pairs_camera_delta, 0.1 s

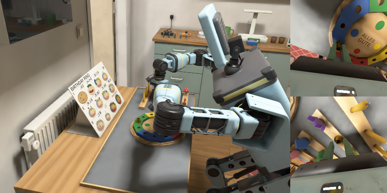R 84 -1 1603, -4 90 44, -74 -32 59, 31. L 105 161 1231, -3 89 45, -5 -45 89, 16. Base. Camera 781, 3 -89 -45

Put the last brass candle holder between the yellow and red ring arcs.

R: position x=-1 y=+11 z=+5 rotation rx=+0.3 ry=+0.5 rz=+0.0 | L: position x=+0 y=+9 z=+5 rotation rx=+0.2 ry=+0.2 rz=+0.5 grip=-16 | base forward=+0 left=+0 turn_left=+0.0
